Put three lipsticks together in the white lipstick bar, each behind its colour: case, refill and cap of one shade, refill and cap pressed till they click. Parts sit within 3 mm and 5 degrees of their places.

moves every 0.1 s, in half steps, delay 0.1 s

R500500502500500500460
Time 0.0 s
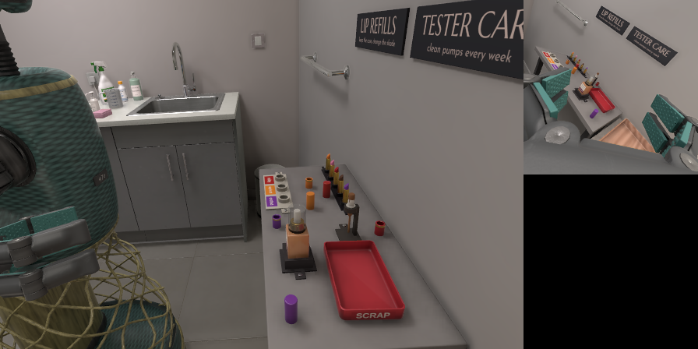C526 R449547318579506561560468426111e288575271

R510500508498498500460
R525500521496498499460
R544502535489492498460
R562504548483484496465
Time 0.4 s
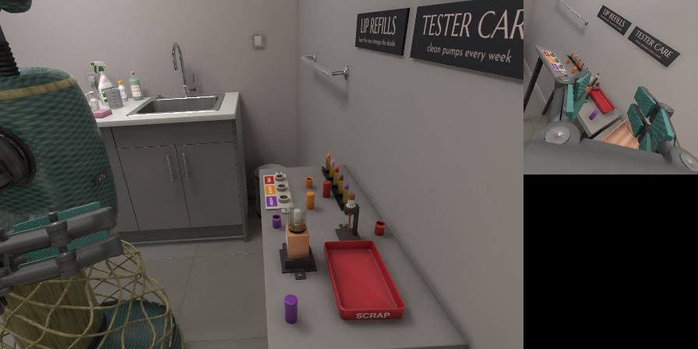C526 R454547322577508563562465429056e295572267

R568504551476480495500
R563504548472480494500
R557502547472478494500
R557500545472478494500
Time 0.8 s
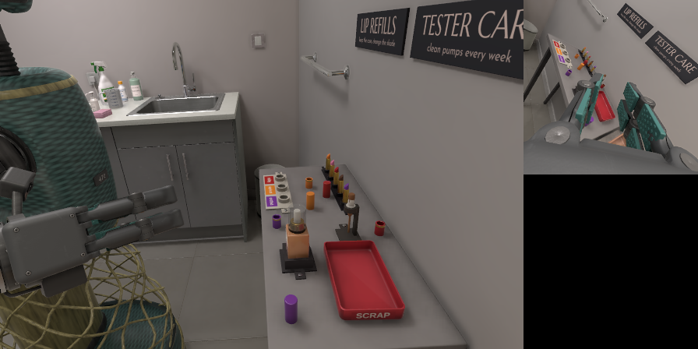C526 R468548332567518572569450448035e317565259

R559502545470478494500
R557502545472478494500
R557502545472478494500
R559502545472478494500
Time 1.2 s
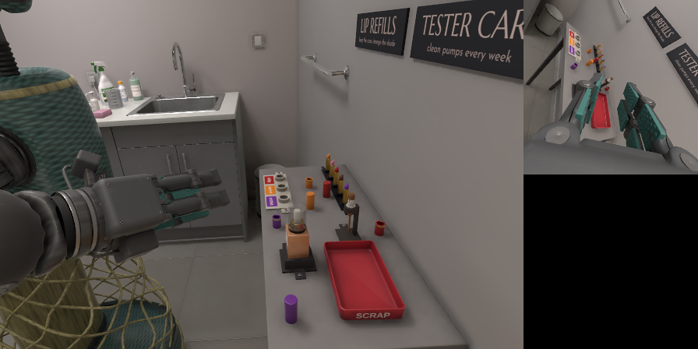C526 R481549342555531577574438472035e340558256

R559504545472478494500
R557504545472478494500
R557504545472478494500
R557504545470478494500
